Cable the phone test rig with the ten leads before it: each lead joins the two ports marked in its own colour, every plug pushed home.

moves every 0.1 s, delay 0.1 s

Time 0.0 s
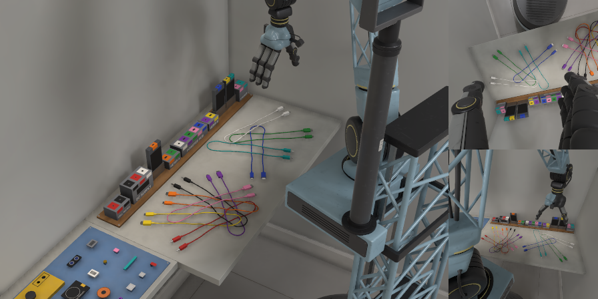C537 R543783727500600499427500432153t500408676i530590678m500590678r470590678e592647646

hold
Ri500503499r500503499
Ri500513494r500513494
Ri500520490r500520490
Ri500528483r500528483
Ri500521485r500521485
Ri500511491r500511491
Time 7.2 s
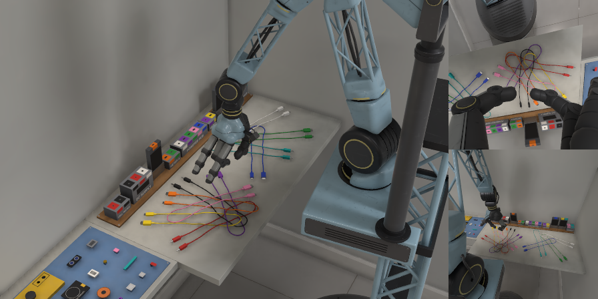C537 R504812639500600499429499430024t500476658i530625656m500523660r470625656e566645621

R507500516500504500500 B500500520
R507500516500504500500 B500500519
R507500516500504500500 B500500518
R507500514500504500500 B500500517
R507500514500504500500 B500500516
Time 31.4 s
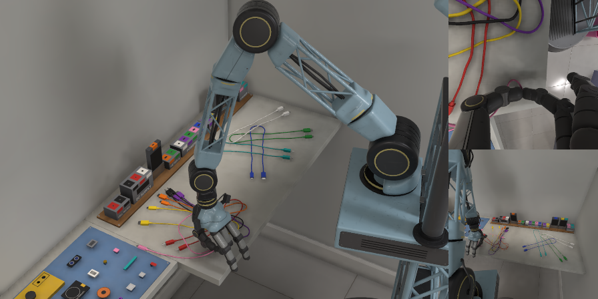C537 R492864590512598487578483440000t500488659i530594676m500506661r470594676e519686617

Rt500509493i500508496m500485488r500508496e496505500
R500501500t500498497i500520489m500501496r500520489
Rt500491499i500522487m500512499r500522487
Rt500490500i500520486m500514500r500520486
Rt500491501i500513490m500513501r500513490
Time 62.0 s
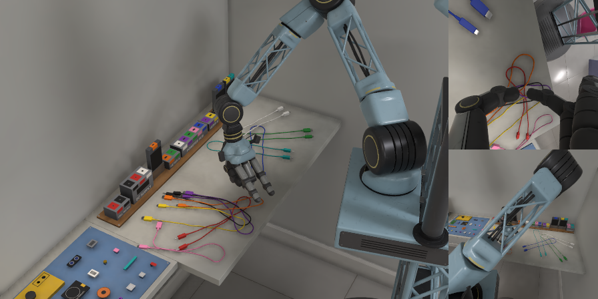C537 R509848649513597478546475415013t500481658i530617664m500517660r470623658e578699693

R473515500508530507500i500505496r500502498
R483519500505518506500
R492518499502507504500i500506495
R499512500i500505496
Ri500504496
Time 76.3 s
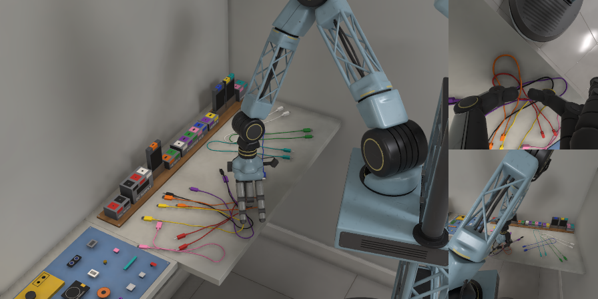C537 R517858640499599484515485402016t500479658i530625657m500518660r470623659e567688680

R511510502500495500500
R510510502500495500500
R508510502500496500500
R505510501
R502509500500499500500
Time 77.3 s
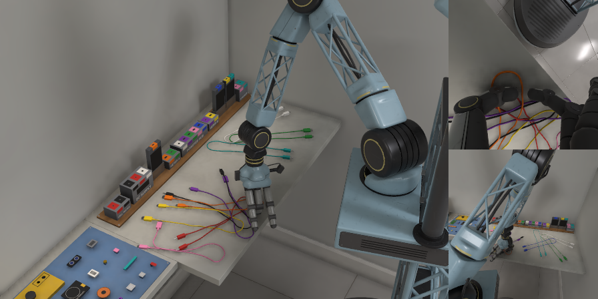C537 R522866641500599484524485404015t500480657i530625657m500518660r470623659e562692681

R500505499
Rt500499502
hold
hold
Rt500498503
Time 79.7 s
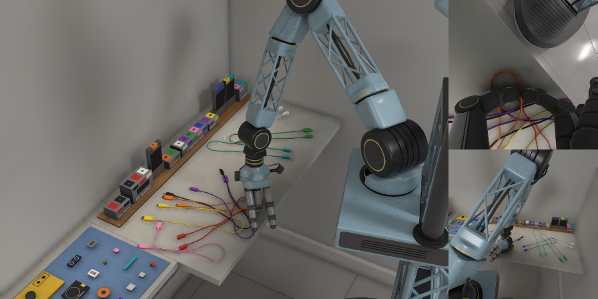C537 R522866641500599484524485404000t500483657i530624658m500503659r470620661e562692681

R500493500t500512495i500493506m500484490r500494505
R501489502i500492506r500495504
R501484504t500511494i500492506m500483489r500496503
R501479506t500512494i500492506r500496503
R500477507i500492505m500482488r500496503
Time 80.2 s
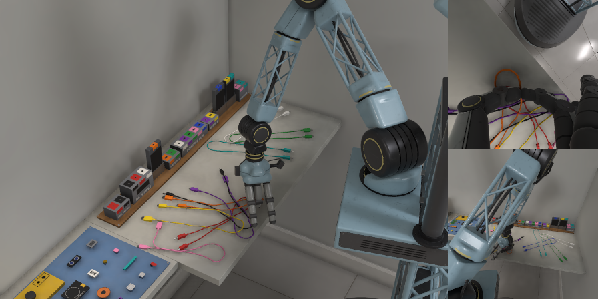C537 R522859643500599484524484404000t500485657i530612667m500504659r470611668e570688681

R500476508i500492505
R500476508t500512493i500494504e527490504
R500476508i500493504e526491503
R500477509i500496502m500481487e524491500
R500477509i500498501e523491498
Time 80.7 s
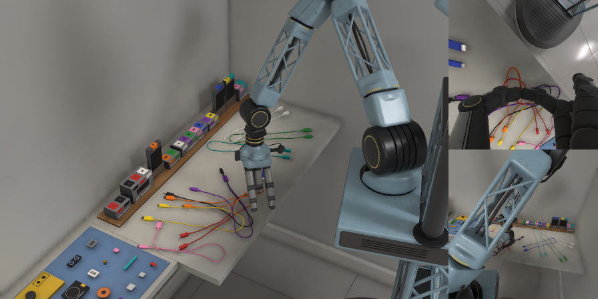C537 R522847647500599484524484404000t500485658i530601674m500504660r470609670e583682682

R500478508i500498501e521491498
R500480508e519492498
R499486506e513495498
R500491504t500513493e508498499
Ri500499500e504499500
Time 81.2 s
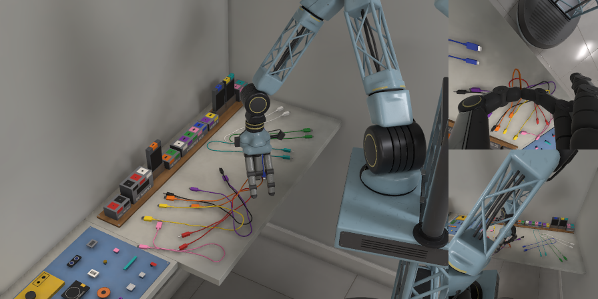C537 R522838651500599484524484404000t500485658i530599675m500504660r470609670e592678681

hold
R500500500i500498500
Ri500497501
Ri500497501
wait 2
R500496501
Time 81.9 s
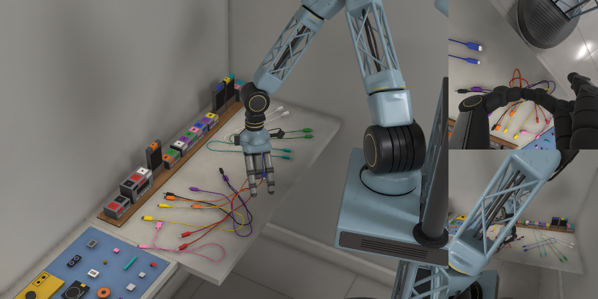C537 R522837651500599484524484404000t500485658i530595676m500504661r470609670e592678681

R499492502
R498487503
R497483504
R497480505
R497480505
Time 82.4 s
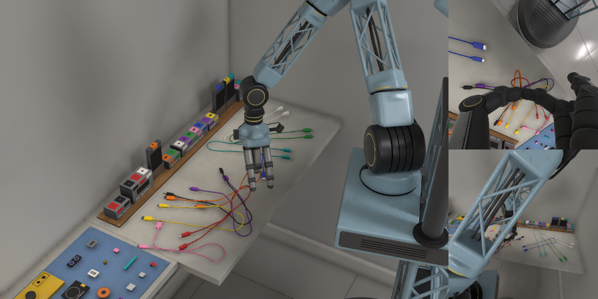C537 R520830653500599484524484404000t500485658i530595676m500504661r470609670e597675679

R497482504
R497483504500500499500
R498487503
R498492502
R499497501
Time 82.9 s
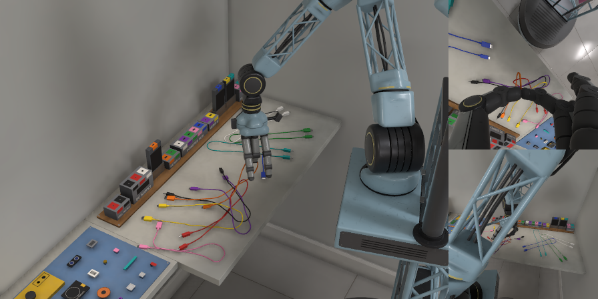C537 R519823655501599484524484404000t500485658i530595676m500504661r470609670e601672677

hold
hold
hold
hold
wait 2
R500497500
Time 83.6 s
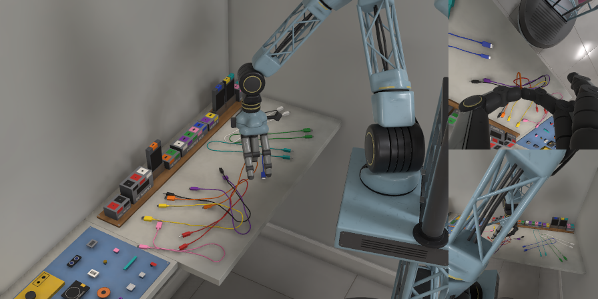C537 R519822655501599484524484404000t500485658i530595676m500504661r470609670e601672677

R499493500
R498488499
R497485499e508496496
R497484499
R498484500
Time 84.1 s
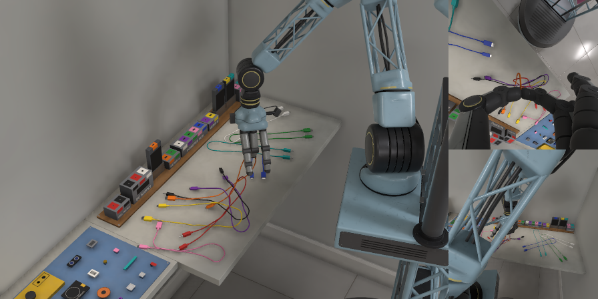C537 R518817654501599484524484404000t500485658i530595676m500504661r470609670e603670675

R497485499
R498486499
R498489500
R499493501
R499497500
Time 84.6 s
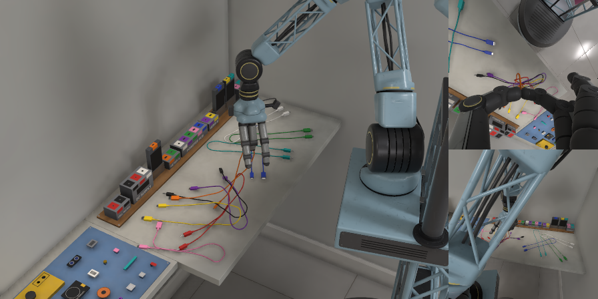C537 R517810654501599484524484404000t500485658i530595676m500504661r470609670e606668672

hold
hold
hold
hold
hold
hold
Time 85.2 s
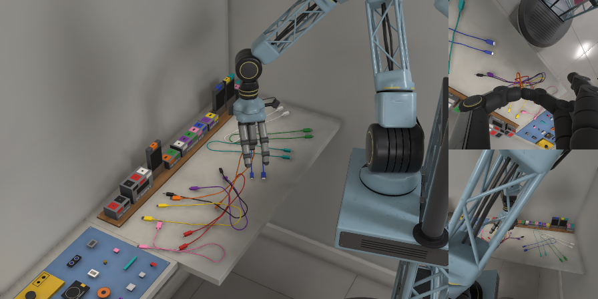C537 R517810654501599484524484404000t500485658i530595676m500504661r470609670e606668672

R500505498
R500511496
R501519493
R502525492
R504528492
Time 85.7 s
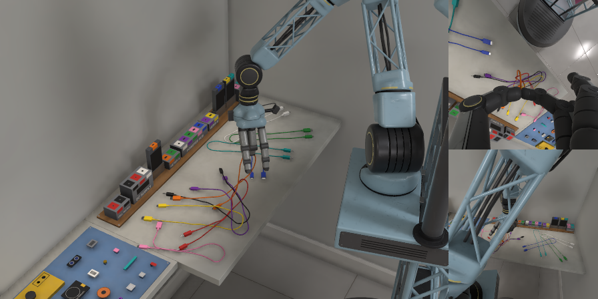C537 R517817652501599484524484404000t500485658i530595676m500504661r470609670e601670674

R505529494
R506529495
R507529496
R508529498
R509528500500498501500
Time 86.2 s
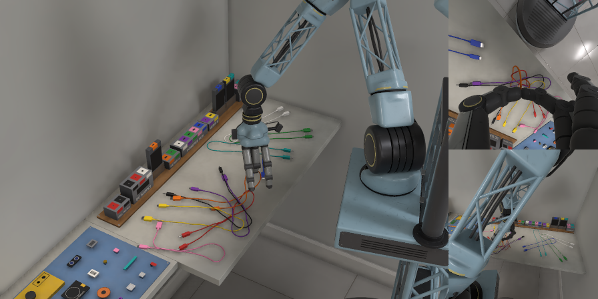C537 R521833649501599484523484404000t500485658i530595676m500504661r470609670e593676678

R510528501500496501500e489514512
R511528502501494500500e489516513
R512528504501491500500e489517513
R512527505500489500500
R512526507500488500500
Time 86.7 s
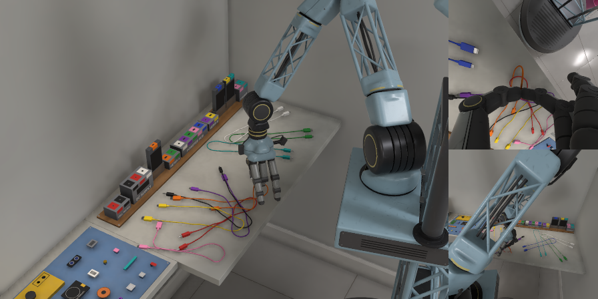C537 R527848651503599484536484408000t500485658i530595676m500504661r470609670e588684686

R512526509501488500500
R513525510501489500500
R514524510500490500500
R514522512500492500500
R512520513500495500500
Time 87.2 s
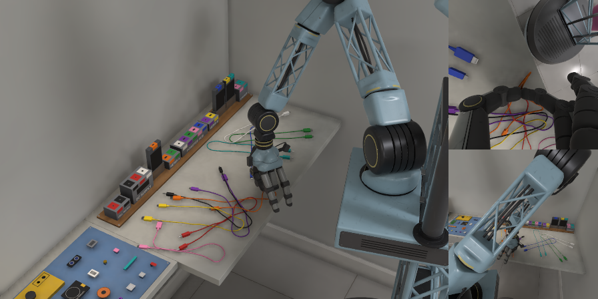C537 R534861656505599484553484417000t500485658i530595676m500504661r470609670e586694693

R508514510501497500500
R505508506
R502503503
R501501501
hold
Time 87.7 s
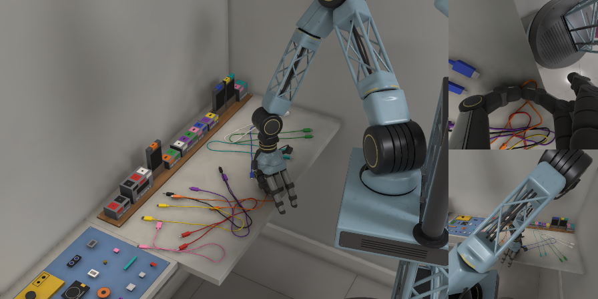C537 R536865659506599485555485418000t500485658i530595676m500504661r470609670e586697694

hold
hold
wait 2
R500501500
R500503500
Rt500508494i500507497m500489491r500503497
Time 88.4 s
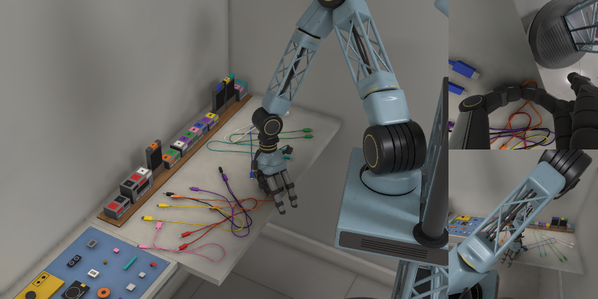C537 R536866659506599485555485418000t500485658i530595676m500504661r470609670e586697694

Rt500499498i500517491m500504497r500510492
Rt500493499i500522487m500515499r500510493
Rt500491500m500517500r500513490
Ri500514489m500513502r500509493
Rt500496501i500509492m500505501
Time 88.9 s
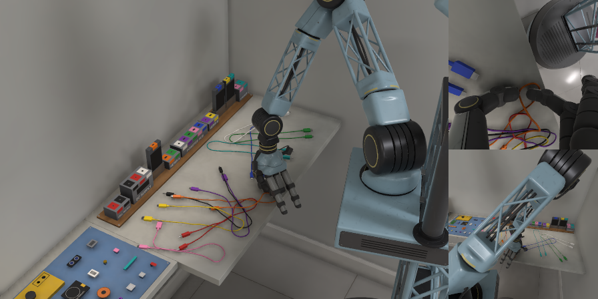C537 R536866659506599485555485418018t500478658i530618662m500520660r470623659e585697694

hold
hold
Rr500502498
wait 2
R500494500e507499500
R500488500
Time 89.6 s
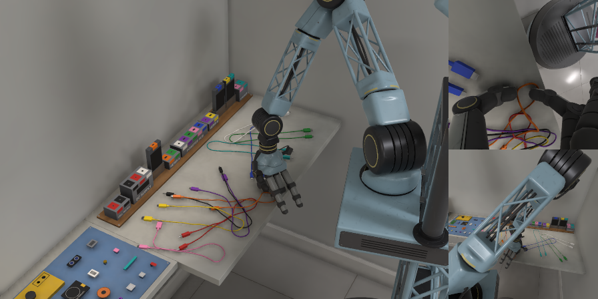C537 R536866659506599485555485418021t500477658i530624657m500521660r470623659e586697694

R500482500
R499479499t500502500m500498500r500502498
R494479497t500503499i500500501m500497499
R487480494t500509495i500497503m500486493r500499501
R472482489500504499500t500502500i500500501m500498500r500502498
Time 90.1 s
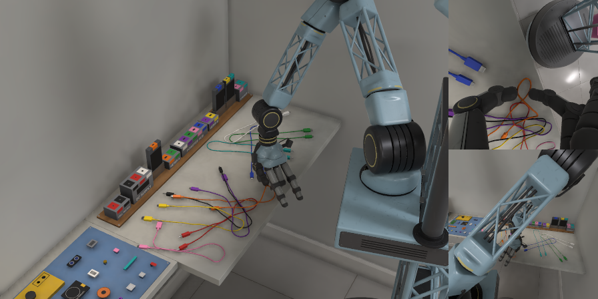C537 R534856658505599485555485418017t500479658i530625657m500518659r470622659e591690691

R458482483500509500500t500505498i500497503m500492497r500501499
R449485479500514500500t500498502i500501499m500505503r500503497
R448488479500517500500r500504496e467500489
R447493480500520501500
R448499480499522501500i500503497r500505496
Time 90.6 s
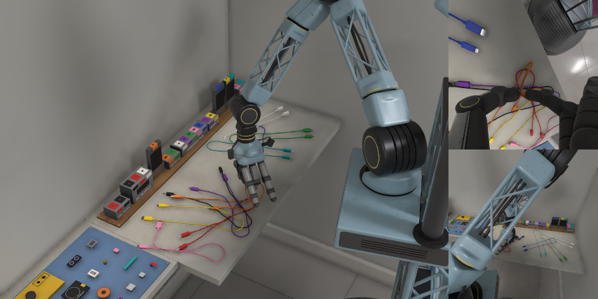C537 R511848649503599485536485408012t500481657i530622659m500516659r470621660e575688684

R452509480499521501500m500501501r500503497
R460518484499517501500r500503497
R475520490500509501500i500504496r500501499
R490516496500503501500
R498509500
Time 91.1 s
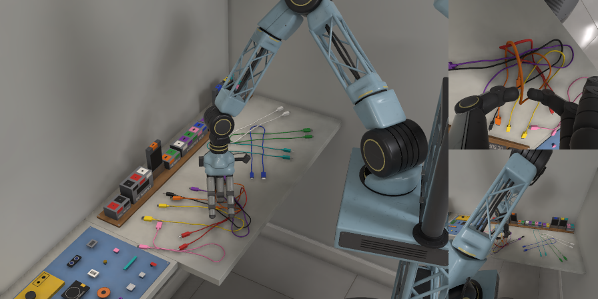C537 R492855641499599484508484402014t500480658i530622659m500517660r470625657e558694680

hold
hold
R501500499
hold
hold
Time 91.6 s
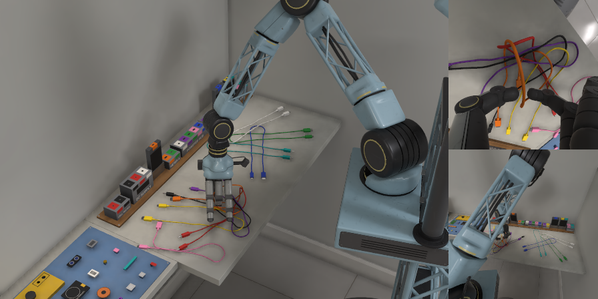C537 R492857641498599484509484402014t500480658i530622659m500517660r470625657e557694680

hold
R506498502
R512496503
R521494506500499500500
R528494508500498500500
R532496509500495500500
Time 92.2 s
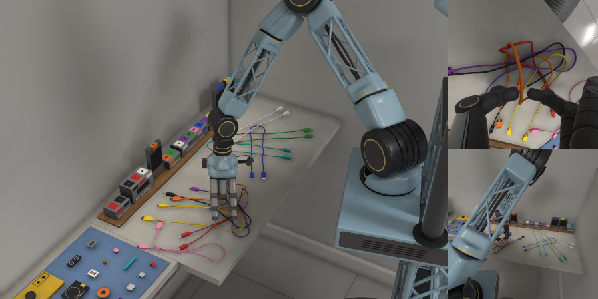C537 R498855643498599484510484402014t500480658i530622659m500517660r470625657e563691680

R533498510500491499500
R532500511500488499500e526501513
R531502512500485500500
R531504513500484500500
R530505513500484499500
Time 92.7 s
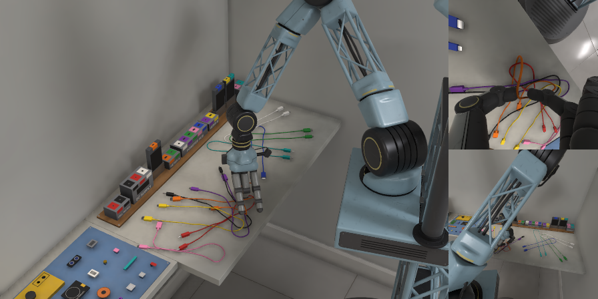C537 R515854649501599484529484406014t500480658i530622659m500517660r470625657e576690686

R529507514500484499500
R529509515500485499500
R528511515500488500500
R526513515501491500500
R523515515501495499500
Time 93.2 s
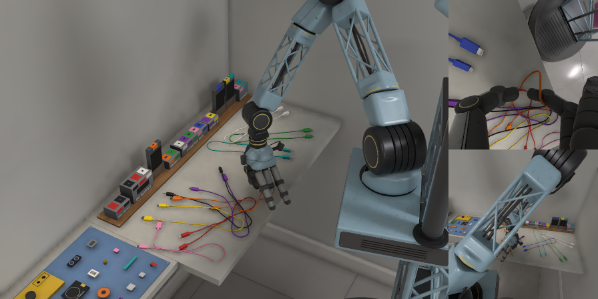C537 R530859656505599484552484416014t500480658i530622659m500517660r470625657e586693692

R519515514500498499500
R514512512
R508508508t500499500m500502500e505506506
R503505503t500495500m500505500e501504504
R501503500t500492500m500509500e498502501
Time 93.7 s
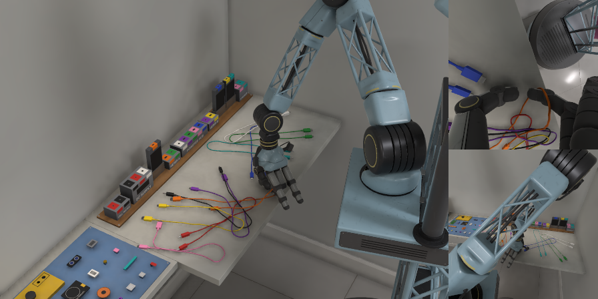C537 R537865662506599485555484418015t500480658i530622659m500518660r470625657e589697695

R502501497t500490500m500510500e497498498
R504498493m500507500e498496497
R505494492e501492495
R504489494e505489494
R502482497e511486493
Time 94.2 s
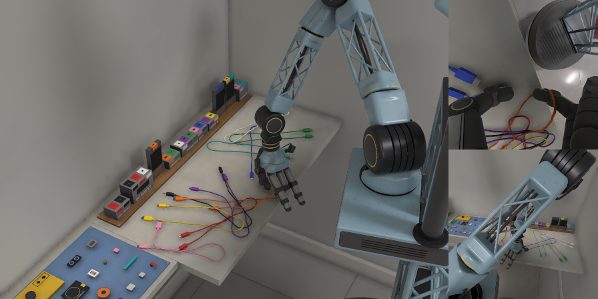C537 R539864660506599485555484418035t500470657i530622659m500528660r470625657e589694693

R501478499e515484492
R501485499e511490495
Re505497499
hold
hold
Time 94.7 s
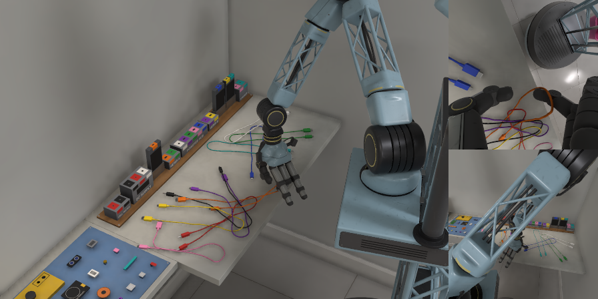C537 R539857659506599485555484418036t500469658i530622659m500528660r470625657e593690691

hold
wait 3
R500499500
hold
hold
R499498499497500498500
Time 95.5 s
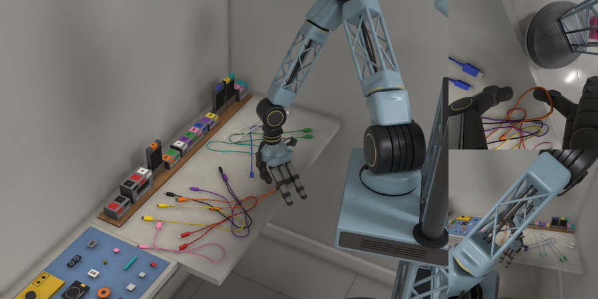C537 R539857659506599485555484418036t500469658i530622659m500528660r470625657e593690691

R498497497492500495500t500496500m500504500
R499496497486499490500t500493502m500508502
R499497497481499487500t500492503m500507503
R498497497477499485500
R499497496475499484500t500497502m500502501
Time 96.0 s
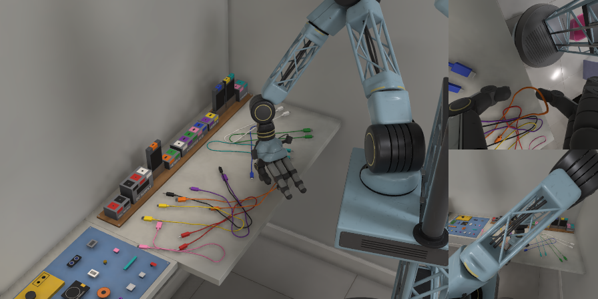C537 R539855658521591464551459425049t500463660i530622659m500535663r470625657e599707703

R500496495474499484500e497560526
R501496493476499484500e491555520
R504494491482500488500
R505492488491500493500
R506491489
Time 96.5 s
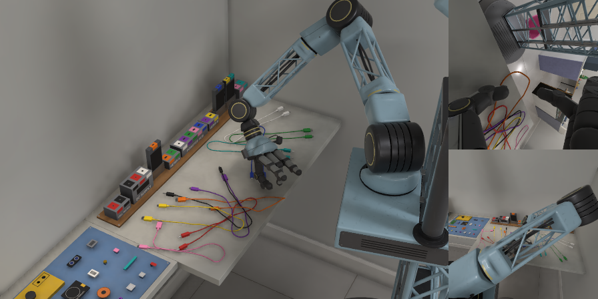C537 R540852654540564434537423448052t500461661i530622659m500536663r470625657e597728711

R504493493
R502496497
hold
hold
hold
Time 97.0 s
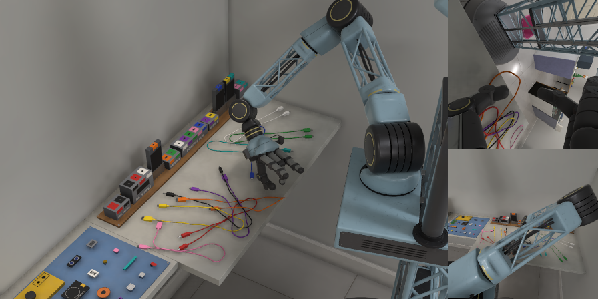C537 R542849651541563434537422449052t500461661i530622659m500536663r470625657e598726711

hold
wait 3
R495490498501501501500t500505497i500503498m500497497
R487481497504502501500t500508497m500493497
R469479493514507503500t500511497m500490498
R452484489522513505500t500509498m500490499
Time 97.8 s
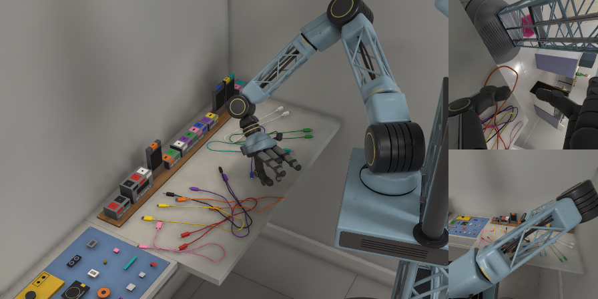C537 R535844650537569438536428441040t500468658i530624657m500530660r470625657e595718707

R442491487527517507500m500489500
R441498487527519508500t500506500m500495500
R447504489523518509500t500503501m500495500
R455508491519516509500m500496500e465469467
R461511492517514509500t500502500e465476469
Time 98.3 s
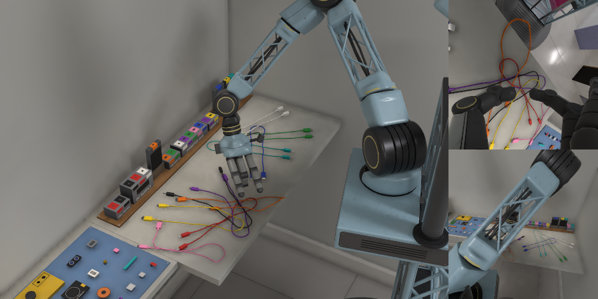C537 R507844644512593466519464408022t500475658i530625657m500520660r470625657e576694689

R462517492515513509500t500504500e462485471
R463524492513512508500t500505500e459496476
R473526494509508506500t500502498i500499501m500495498r500499501e463502481
R486522497505504504500t500500499i500501500m500499500r500499500
R496514499t500501500m500501500r500500499
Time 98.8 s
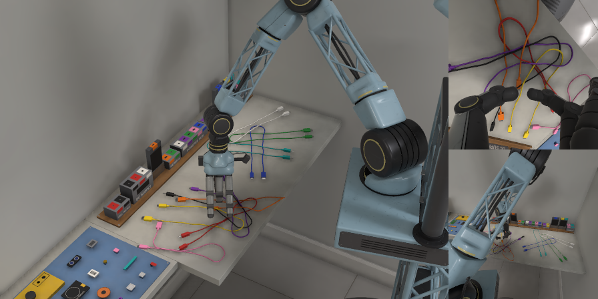C537 R492855641498599484505484401014t500479657i530625657m500516659r470624658e557692678

Rm500502501r500501499
Ri500499501
Rt500501500
hold
hold
hold
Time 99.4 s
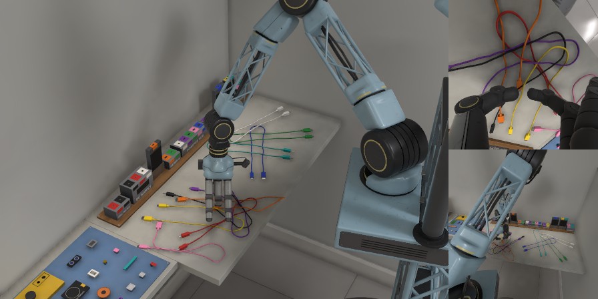C537 R492856641497599484505485401015t500480658i530624657m500517660r470625656e556693678

R503504500500501500500
R506508501500503500500
R507510501500504500500
R507510500500503500500
R506510500500503500500
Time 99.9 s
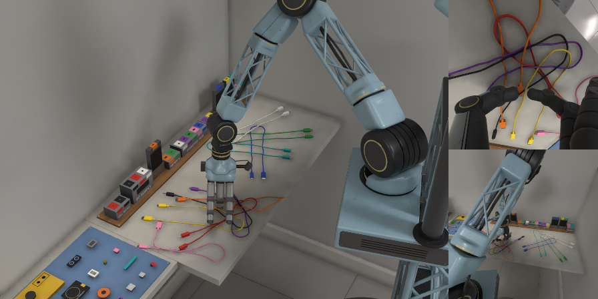C537 R494860642496599484501485401014t500480658i530624657m500517660r470625656e554693677

R505510500
R503509500500501500500
R502509500
R500508500
R500507500
